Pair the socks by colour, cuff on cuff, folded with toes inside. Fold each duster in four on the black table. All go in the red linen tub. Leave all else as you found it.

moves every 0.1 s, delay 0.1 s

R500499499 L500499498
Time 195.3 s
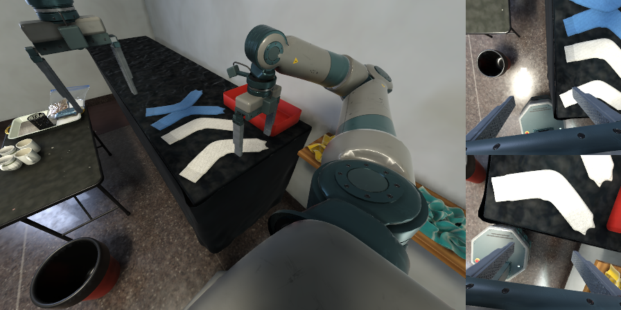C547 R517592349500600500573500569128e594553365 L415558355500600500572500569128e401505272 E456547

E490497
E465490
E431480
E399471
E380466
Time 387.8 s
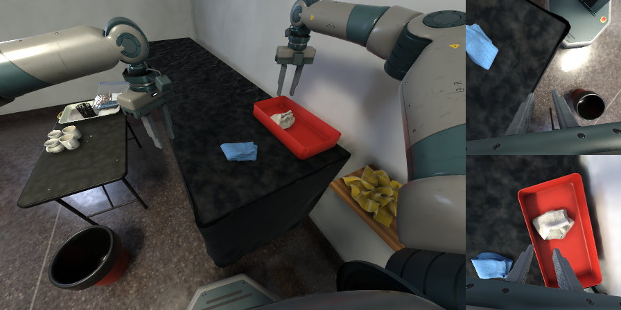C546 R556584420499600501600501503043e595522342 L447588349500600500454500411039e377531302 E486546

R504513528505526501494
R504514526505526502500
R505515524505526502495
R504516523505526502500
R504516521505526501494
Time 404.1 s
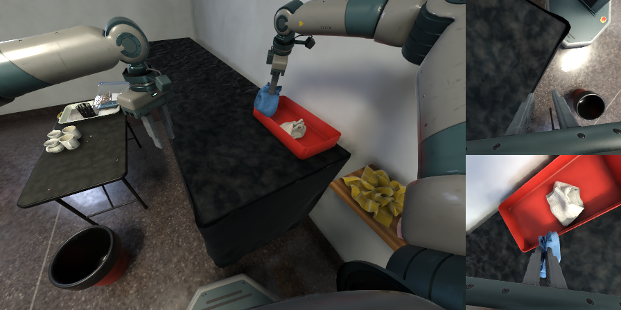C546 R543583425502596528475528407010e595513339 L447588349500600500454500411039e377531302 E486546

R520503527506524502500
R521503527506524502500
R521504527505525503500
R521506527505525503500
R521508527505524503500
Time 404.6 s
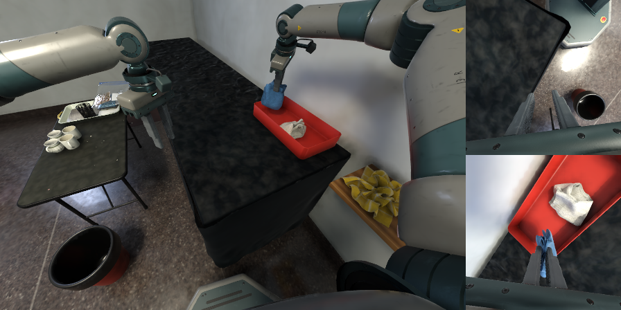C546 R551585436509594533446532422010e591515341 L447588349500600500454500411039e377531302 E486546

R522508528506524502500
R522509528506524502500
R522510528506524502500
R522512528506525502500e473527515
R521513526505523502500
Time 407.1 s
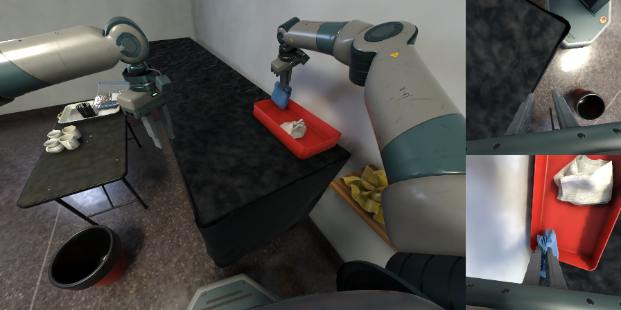C546 R565593453521591535414534462010e578527348 L447588348500600500454500411039e377531302 E486546

R509512498500501498500
R512518497500501497500
R511519497500501497500
R508519497501501497500
R505519497501501497500
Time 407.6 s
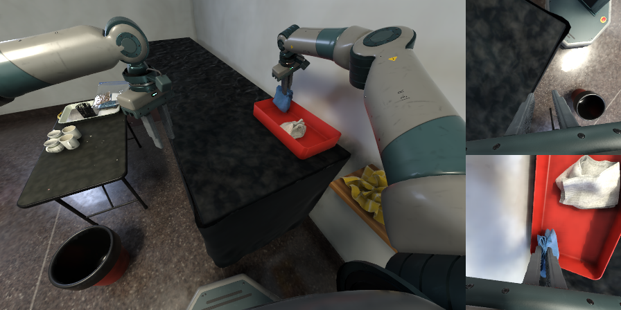C546 R568598453524591534415537462010e580529349 L447588348500600500454500411039e377531302 E486546

R500519496
R496519496500500498500
R490518494499500499500
R485517493499500499500
R482517492499501499500
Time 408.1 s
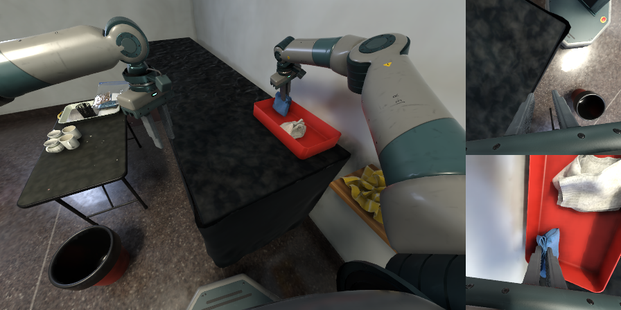C546 R567606452527590534416539462010e580532349 L447588348500600500454500411039e377531302 E486546

R482517492
R483516492
R484515493499500500500
R484515493498500501500
R484515493
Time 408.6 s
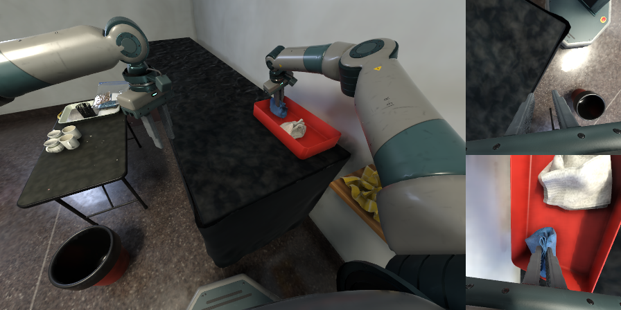C546 R561613450528590533416539462010e577534350 L447588348500600500454500411039e377531302 E486546

R484515493498500502500
R485514493
R487513494499500502500
R489512495499501502500
R491512496498501502500
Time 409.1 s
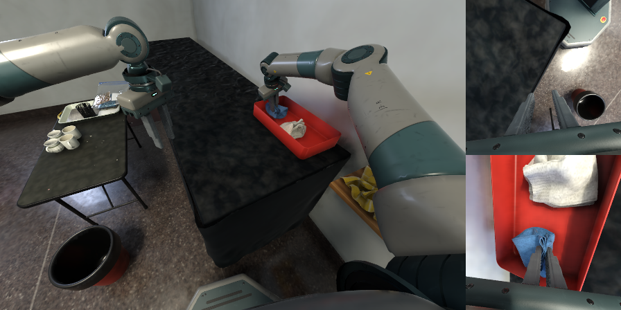C546 R555619448526592531415537461010e574537351 L447588348500600500454500411039e377531302 E486546

R492511496498500502500
R492510496499500502500
R493508497499500503500
R494507497
R496507498499500503500
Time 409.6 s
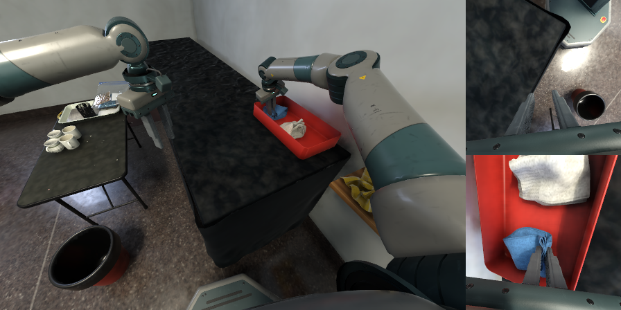C546 R552623447523593529414533461010e573540352 L447588348500600500454500411039e377531302 E486546

hold
R499503498
hold
hold
hold
hold
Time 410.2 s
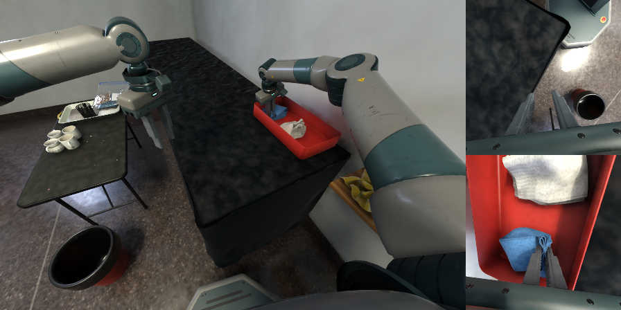C546 R551625447521594528414532460010e573542352 L447588348500600500454500411039e377531302 E486546

R498499498500500502507
R496499497500500503510
R495498496500499504504
R494498496500499505500
R495497496500499505507
R495497496500499506514
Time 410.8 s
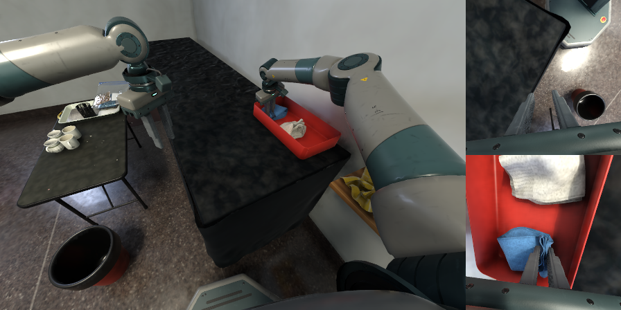C546 R550625446519594528413529460016e575541352 L447588348500600500454500411039e377531302 E486546

R497497497499499506500
R497496497499499506500
R498495498499499506500
R498494498498500507500
R498493498498499508500
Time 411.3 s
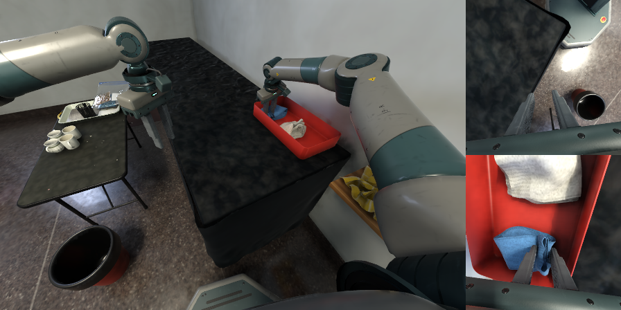C546 R549624445510596528412521458030e578541351 L447588348500600500454500411039e377531302 E486546

R498493498497499508496
R496494497497499507500
R495495496497499505497
R492497494497500504500
R490498493497500504496
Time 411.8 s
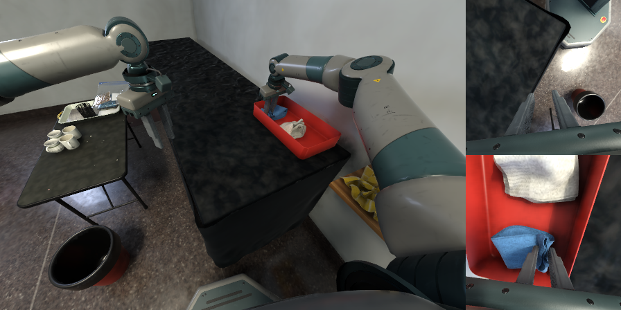C546 R548623445501597524411511457023e580542351 L447588348500600500454500411039e377531302 E486546

R490498493497500504500
R491497494497499504500
R494493496
R497487496
R499478497499500500500
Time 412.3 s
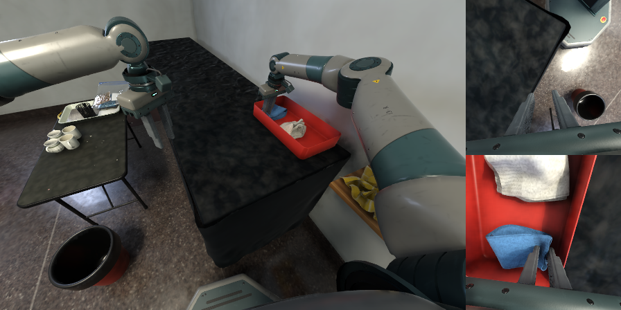C546 R544622443495598520410505456019e579543351 L447588348500600500454500411039e377531302 E486546

R500469497
R500462497
R500459496
R501461496
R501465495500499500505
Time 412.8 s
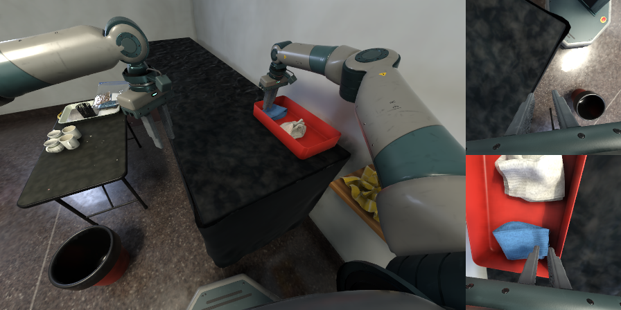C546 R544611443495598519410504456019e580537350 L447588348500600500454500411039e377531302 E486546

R503472494499494499500
R504478493497489498504
R506482491496484498500
R508484489495482497505
R511485487496481497500e497494500
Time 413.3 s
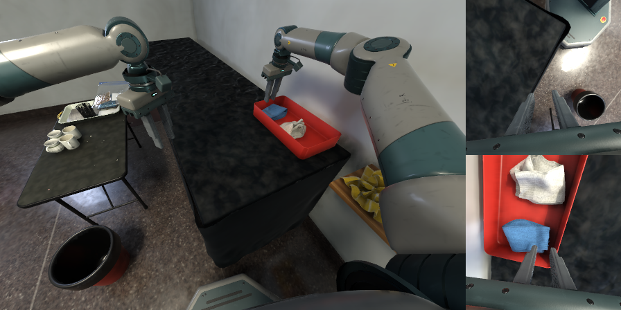C546 R545601441495598517415505448028e580533349 L447588348500600500454500411039e377531302 E486546

R514486485496481497504
R517487483496481497500
R519488481495481497504
R521489480495481497500
R523490478495481496505
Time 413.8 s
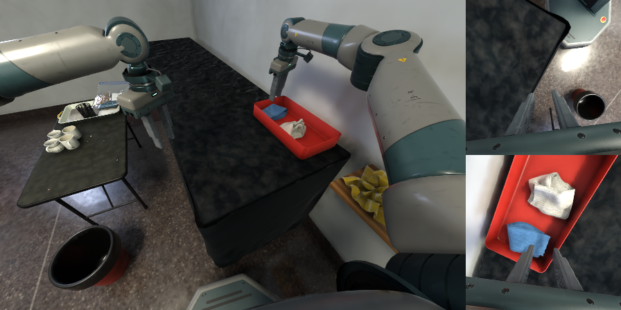C546 R551596436495599510431504428041e583530348 L447588348500600500454500411039e377531302 E486546

R525491477495480496500
R527493475496480496504
R528494475495481497500
R527496475496482497500
R520497481496487498500
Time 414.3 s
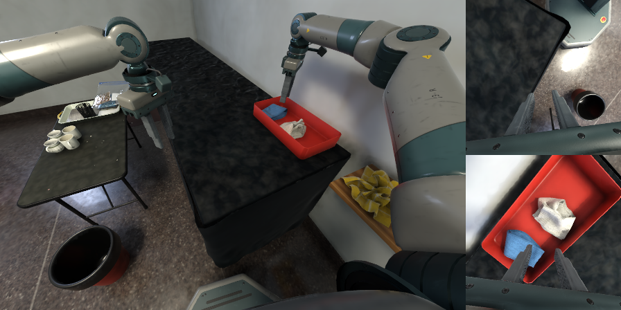C546 R560593428499600503453502412050e592527345 L447588348500600500454500411039e377531302 E486546

R511498488
hold
hold
hold
hold
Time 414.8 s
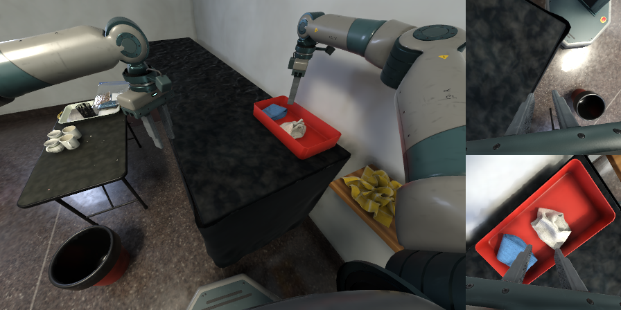C546 R566593423500600500463500407050e596527343 L447588348500600500454500411039e377531302 E486546

hold
hold
hold
R500498498
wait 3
R499499498
hold
R500500498500501500497
R503505496500506500500
R507510493500512500497
R509515490501517500500
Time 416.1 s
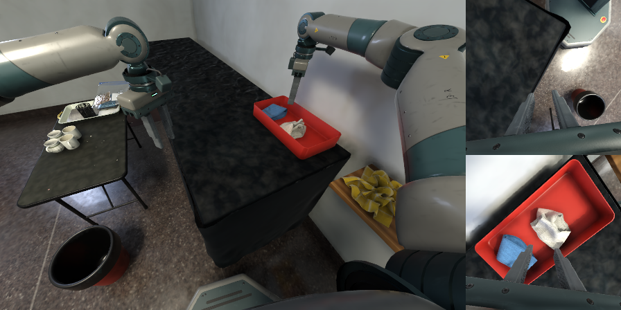C546 R566593423500600500461500408047e596527343 L447588349500600500454500411039e377531302 E486546

R510517489501520500497
R510518490500521500500
R509518490500521500497
R509518491500521500500
R508518491500522500497e509505496
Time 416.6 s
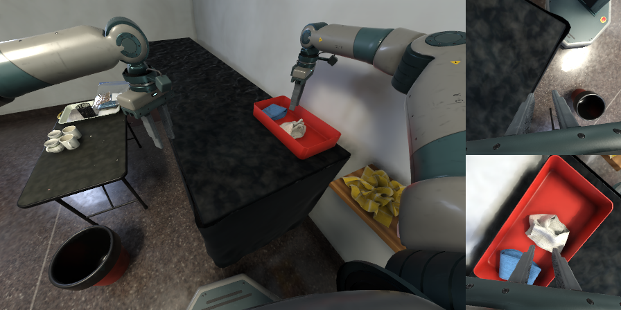C546 R570600420500600500440500420038e603529341 L447588349500600500454500411039e377531302 E486546

R507517490500522500500
R506516491500522500497
R505516491500521500500
R505516492500520500500
R504516493500515500500
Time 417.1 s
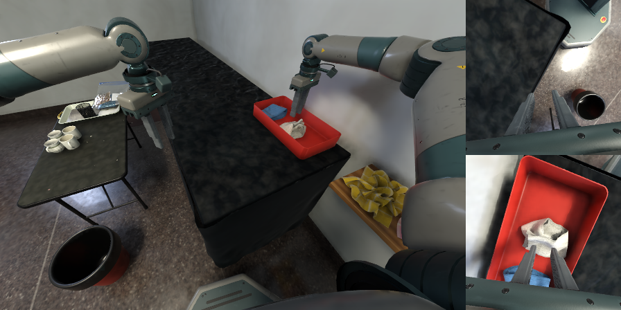C546 R572606417500600500421500439032e607531339 L447588349500600500454500411039e377532302 E486546

R503516493
R502516493
R501515494
R501514494
R501514493
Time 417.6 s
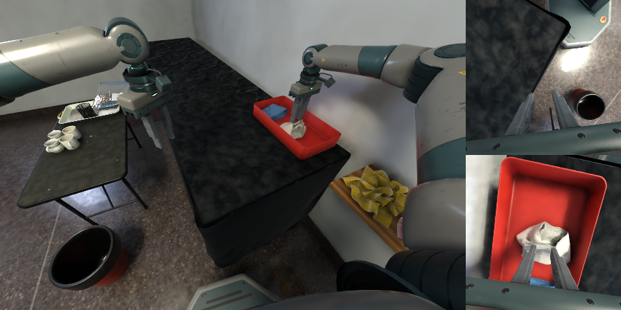C546 R574614414500600500412500452032e610534338 L447588349500600500454500411039e377532302 E486546

R502513493
R503512492
R503510491
R503510490
R503509490
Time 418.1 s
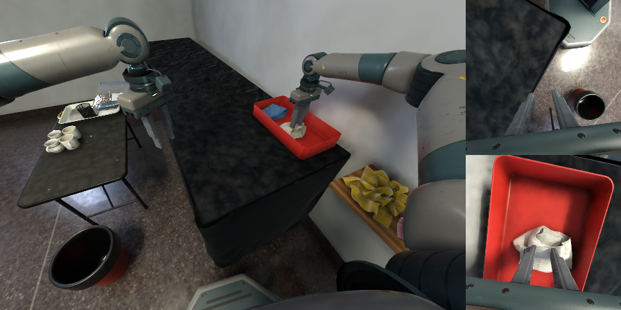C546 R575619412500600500412500452032e612536337 L447588349500600500454500411039e377532302 E486546

R503508490
R503507491
R503507491
R504507491
R504506492
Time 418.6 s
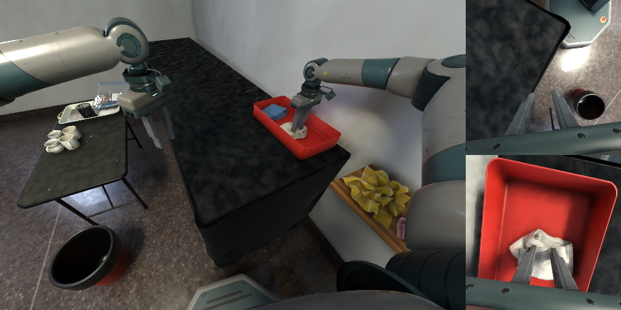C546 R576623409500600500412500452032e615537335 L447588349500600500454500411039e377532302 E486546

R503505493
R501503494
R501502496
hold
hold
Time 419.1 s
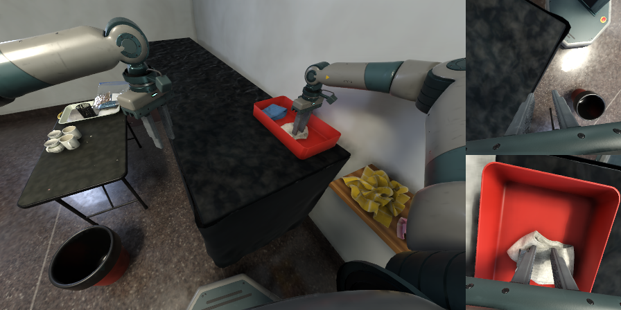C546 R577625407500600500412500452032e617538334 L447588349500600500454500411039e377532302 E486546

hold
R499488498e497494501
R499477499e497489500
R499467499e497485499
R499464499e497485499
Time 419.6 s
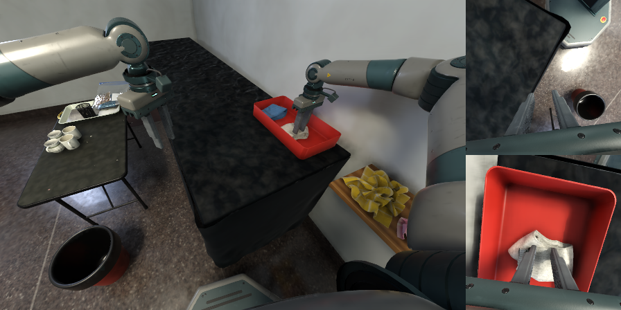C546 R577622406500600500412500452032e618537333 L447588349500600500454500411039e377532302 E486546

R499465499
R499466500
R499468500
R498469500
R497471500
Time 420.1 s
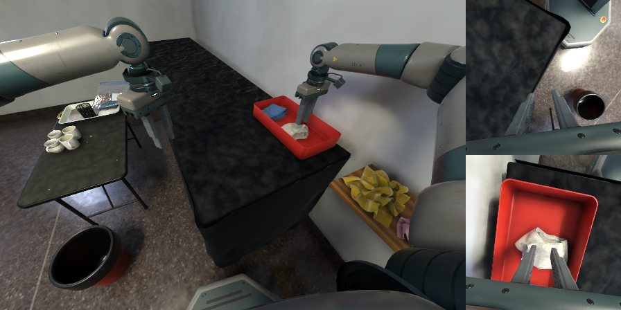C546 R577609407500600500412500452032e618531332 L447588349500600500454500411039e377532302 E486546

R494472502
R490474503
R486476504
R483478505
R482480506
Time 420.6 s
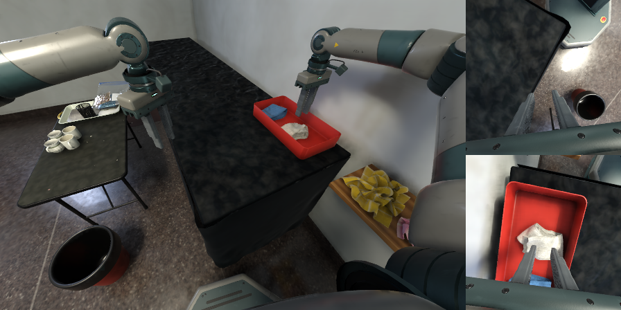C546 R574599408500600500412500452032e615527333 L447588349500600500454500411039e377532302 E486546

R486485504
hold
hold
hold
hold
hold
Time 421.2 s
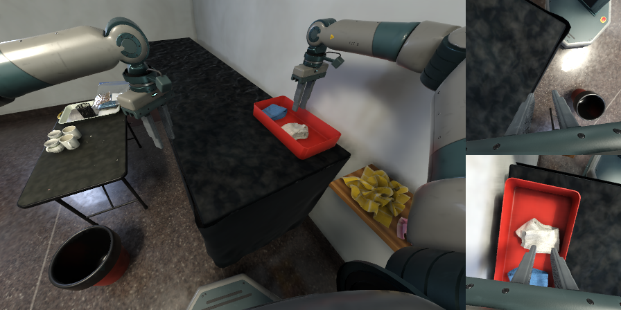C546 R570595410500600500412500452032e611525334 L447588349500600500454500411039e377532302 E486546

R507502487500501500500
R515506475500503500503
R522510465500505500500e534503477
R524512462500506500504
R522515464500506500500
R520518468500505500500
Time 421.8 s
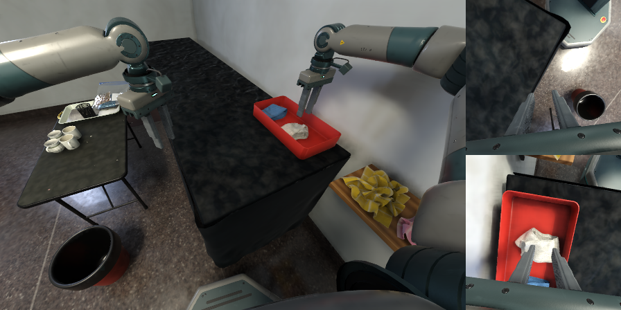C546 R575597403500600500411500455037e620525328 L447588349500600500454500411039e377531302 E486546

R517519472500505500500
R514521476500505500503
R511522481499506500500
R507524487499506500500
R504528493
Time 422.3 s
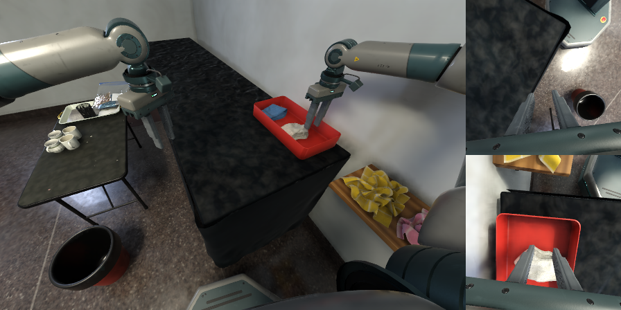C546 R582606391500600500407500462040e630530321 L447588349500600500454500411039e376532302 E486546

R501533496500502500500
R500539497e498513505
R500541498e497513506
R500537498
R500530499
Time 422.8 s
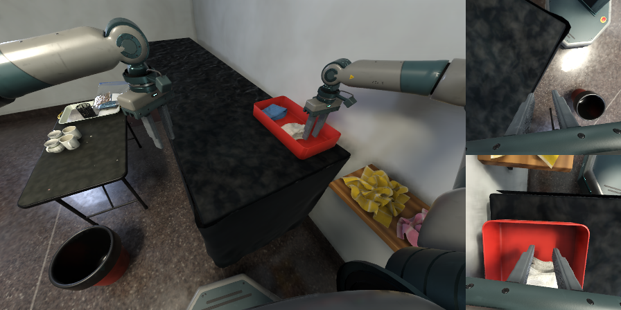C546 R584619390500600500406500465040e631535321 L447588349500600500454500411039e376532302 E486546

R499519500
R498509502
R496502506
R494499509
R492499513
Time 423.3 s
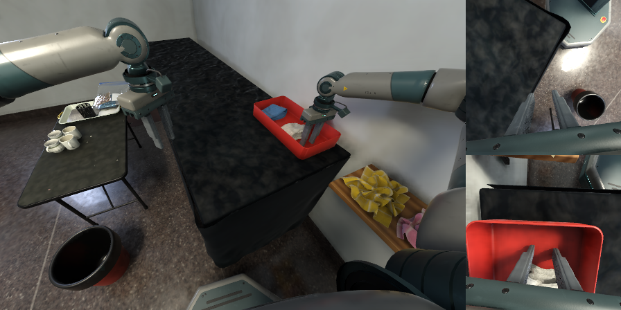C546 R583628390500600500406500465040e630538323 L447588349500600500454500411039e376532302 E486546

R491499515
R491499517
R490498519
R490498520
R490498520
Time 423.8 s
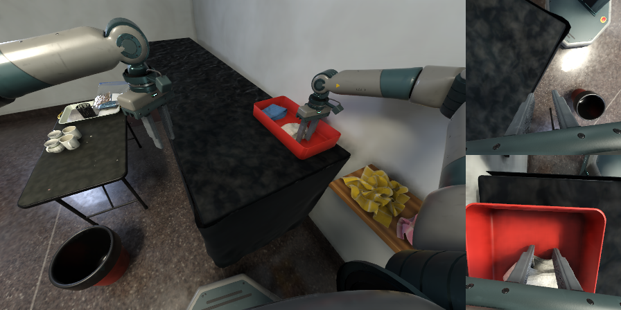C546 R581628396500600500406500465040e625538327 L447588349500600500454500411039e376532302 E486546

R490499519
R490499518
R491498517
R492498514
R494498510
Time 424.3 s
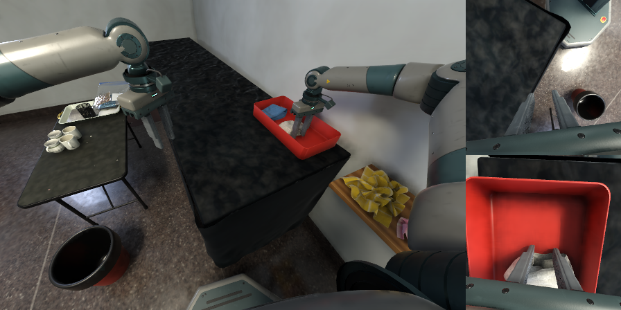C546 R577628404500600500406500465040e618538333 L447588349500600500454500411039e377532302 E486546

R496499507
R498498502e494498503
R500497497
R502496493
R503494490
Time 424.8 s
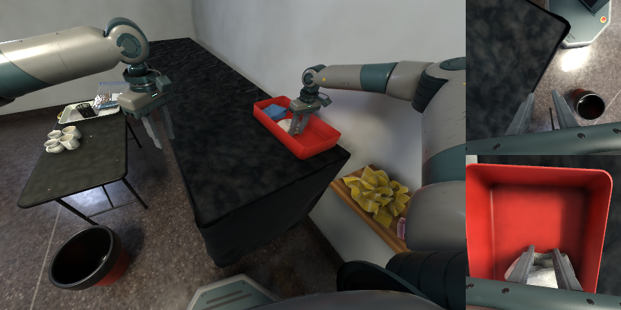C546 R575627407500600500406500465040e616538335 L447588349500600500454500411039e377532302 E486546

R503491490
R501485490
R499476491
R497467491
R496457491
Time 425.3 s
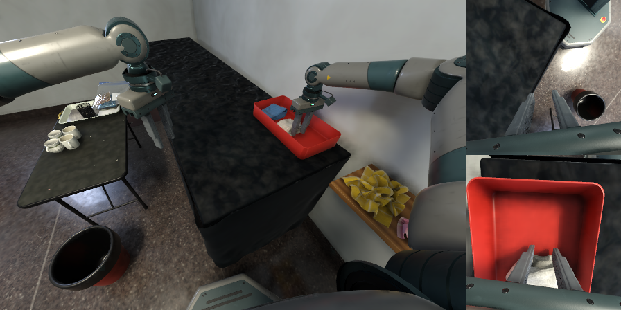C546 R576624404500600500406500465040e619536332 L447588349500600500454500411039e377531302 E486546

R494449490
R493440490e499474494
R492438491
R493452493
R495471495
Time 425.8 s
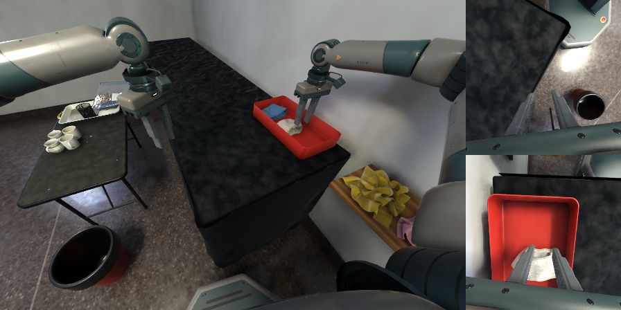C546 R574605401500600500406500465040e620527329 L447588349500600500454500411039e376532302 E486546

hold
hold
hold
hold
R488495491500492500500 L494498496500496500500
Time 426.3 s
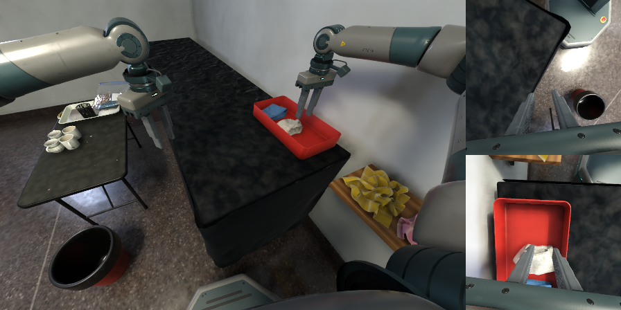C546 R573598400500600500406500465040e620525328 L447588349500600500454500411039e377532302 E486546

R477492483500484500500 L490497494500492500500
R467489477500477500500 L486495492500488500500
R463488474500474500497 L484495491501487500500
R461488473500473500500 L484495491501487500500
R462489472500473500500e490491504 L484495491500487500500
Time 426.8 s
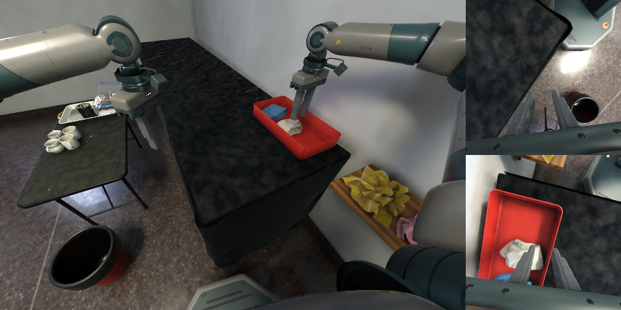C546 R565595395500600500415500448037e619523328 L444587347500600500463500407039e374531300 E486546

R462489472500473500500 L484495492500487500500
R462488472500473500500 L483495491500487500497e489496489
R461488472499473501500 L483495491500487500500e488496488
R461488472499473500500 L484495491500486500500e489494488
R462489473499473500500 L484495491500486500500e489498489
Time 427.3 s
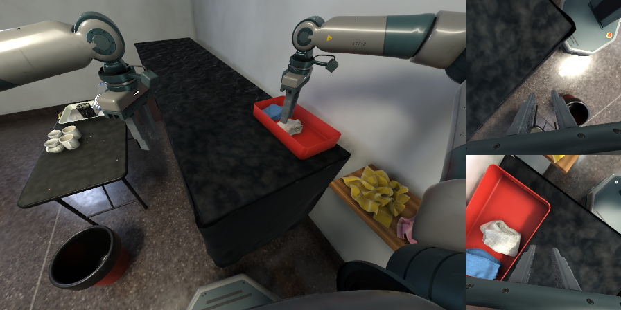C546 R549591384500600501442501418037e616519330 L437585344500600500482500402036e369530295 E486546

R461488473500473500500 L484495491500486500500e490497489
R462488473500473500500 L483495491500487500500
R462488472499473501497 L484495491500487500500
R462488472499473500500 L484495491500487500500
R462489472499473500500 L484495491500487500500
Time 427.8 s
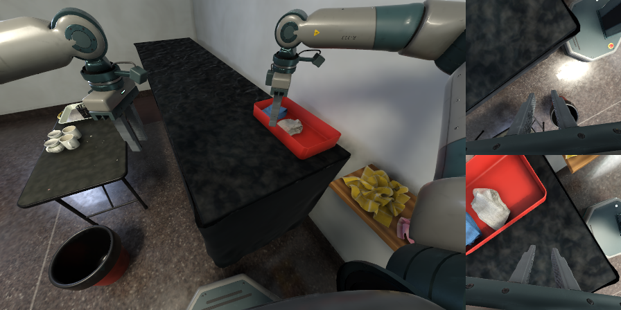C546 R535587374500600500475500403034e610516332 L431583341500600500500500400036e364528290 E486546

R461489472500473500500e475490510 L484495492500487500500
R462489473500473501500e475490509 L484495492500487500500
R462488473500473501500 L484495491500486500500
R464489474500474500500 L485495491500487500500
R474491480500481500500 L489496493500490500500
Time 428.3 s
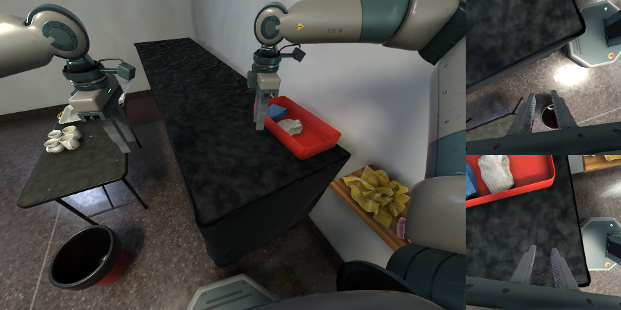C546 R520583364500600500511500401034e601512336 L425582338500600500518500402036e360527285 E486546

R485495488
hold
R499499498
hold
hold
